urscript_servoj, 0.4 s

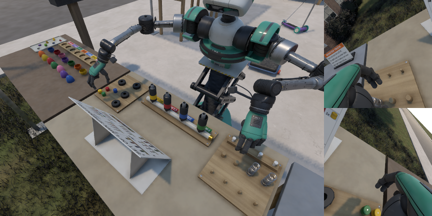R joints 103 55 -91 68 -108 57 -149, 690 -412 106, 0 -2 -100, 98 -22 0, 68, tips 15 6 124, 24 88 126, 6 89 125, -10 40 66, -21 39 60. L joints 91 75 -71 108 61 -76 54, 562 364 144, -1 -1 -100, -94 -34 1, 43, tips 15 -18 125, 23 -76 126, 6 -75 125, -10 -40 66, -21 -39 60. Torso joints 180. Base. Camera 991 375 699, -48 -48 -73, -67 74 -3
servoj([1.7913, 0.9668, -1.5905, 1.1932, -1.8932, 0.9979, -2.5970]) # right
rq_move(75) # right
set_thumb([0.015, 0.006, 0.124]) # right
set_index([0.024, 0.088, 0.126]) # right
set_middle([0.006, 0.089, 0.125]) # right
set_ring([-0.010, 0.040, 0.066]) # right
set_little([-0.021, 0.039, 0.060]) # right
servoj([1.5922, 1.3063, -1.2466, 1.8905, 1.0618, -1.3348, 0.9462]) # left
rq_move(140) # left
set_thumb([0.015, -0.018, 0.125]) # left
set_index([0.023, -0.076, 0.126]) # left
set_middle([0.006, -0.075, 0.125]) # left
set_ring([-0.010, -0.040, 0.066]) # left
set_little([-0.021, -0.039, 0.060]) # left
set_torso([0.180])
set_base([0.000, 0.000, 0.0000])

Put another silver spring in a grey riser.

servoj([1.7920, 0.9675, -1.5904, 1.1941, -1.8934, 0.9982, -2.5968]) # right
rq_move(74) # right
set_index([0.024, 0.089, 0.126]) # right
set_ring([-0.010, 0.041, 0.066]) # right
set_little([-0.021, 0.039, 0.059]) # right
servoj([1.5182, 1.3638, -1.2507, 1.7599, 1.0208, -1.2477, 0.9522]) # left
rq_move(141) # left
set_thumb([0.015, -0.018, 0.124]) # left
